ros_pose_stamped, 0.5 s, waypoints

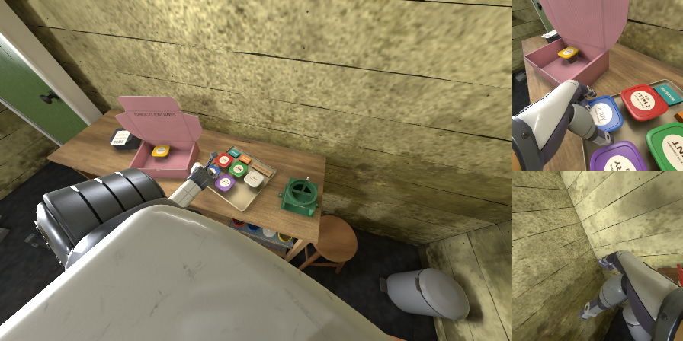R 327 -483 397, 87 32 -36, 44 -83 33, 96, tips 15 -12 123, 21 106 124, 4 106 125, -13 107 122, -28 104 102. L 372 516 55, 47 1 -88, 2 -100 0, 63, tips 15 6 124, 15 -100 126, 6 -44 74, -10 -41 66, -22 -39 59. Base. Head 36 54. Camera 109 42 752, 47 34 -81, 58 -81 0
right_pose: {position: {x: 0.3273, y: -0.4828, z: 0.3966}, orientation: {x: 0.774, y: 0.287, z: 0.564, w: 0.003}}
right_gripper: {position: 0.0960}
right_thumb: {thumb_x: 0.0149, thumb_y: -0.0120, thumb_z: 0.1231}
right_index: {index_x: 0.0211, index_y: 0.1056, index_z: 0.1242}
right_middle: {middle_x: 0.0039, middle_y: 0.1063, middle_z: 0.1253}
right_ring: {ring_x: -0.0126, ring_y: 0.1067, ring_z: 0.1216}
right_little: {little_x: -0.0281, little_y: 0.1044, little_z: 0.1022}
left_pose: {position: {x: 0.3723, y: 0.5158, z: 0.0548}, orientation: {x: -0.970, y: -0.008, z: -0.243, w: 0.002}}
left_gripper: {position: 0.0628}
left_thumb: {thumb_x: 0.0148, thumb_y: 0.0061, thumb_z: 0.1242}
left_index: {index_x: 0.0150, index_y: -0.0996, index_z: 0.1256}
left_middle: {middle_x: 0.0062, middle_y: -0.0439, middle_z: 0.0739}
left_ring: {ring_x: -0.0101, ring_y: -0.0407, ring_z: 0.0661}
left_little: {little_x: -0.0215, little_y: -0.0390, little_z: 0.0594}
base: {forward: 0.0000, left: 0.0000, turn_left: 0.000}
head: {pan: 0.620, tilt: 0.951}

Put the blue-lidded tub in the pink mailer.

right_pose: {position: {x: 0.3272, y: -0.4829, z: 0.3966}, orientation: {x: 0.774, y: 0.287, z: 0.564, w: 0.003}}
left_pose: {position: {x: 0.3720, y: 0.5160, z: 0.0551}, orientation: {x: -0.970, y: -0.008, z: -0.243, w: 0.002}}
left_gripper: {position: 0.0383}
left_thumb: {thumb_x: 0.0148, thumb_y: -0.0012, thumb_z: 0.1253}
left_index: {index_x: 0.0149, index_y: -0.0952, index_z: 0.1257}
left_middle: {middle_x: 0.0062, middle_y: -0.0439, middle_z: 0.0740}
left_ring: {ring_x: -0.0102, ring_y: -0.0408, ring_z: 0.0663}
left_little: {little_x: -0.0213, little_y: -0.0391, little_z: 0.0588}
base: {forward: -0.0001, left: 0.0002, turn_left: 0.000}
